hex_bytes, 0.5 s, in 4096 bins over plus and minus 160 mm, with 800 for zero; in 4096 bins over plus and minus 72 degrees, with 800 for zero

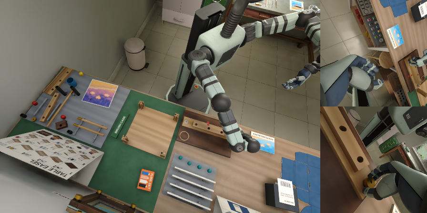R 466 917 236, 1 100 0, 4 0 100, 24, tips 12 18 104, 20 55 106, 5 55 105, -8 34 55. L 752 718 478, -93 28 -26, -34 -91 24, 20, tips 12 -23 105, 18 -55 105, 3 -55 105, -10 -56 102. Base. Camera 962, 3 91 42, 100 -3 0

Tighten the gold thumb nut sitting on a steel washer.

7F68007F9808808A80EDE8128987E77EF7D87F28007E87E78008087D7801802804800800800C32800800800800800800800800800800800800800800800
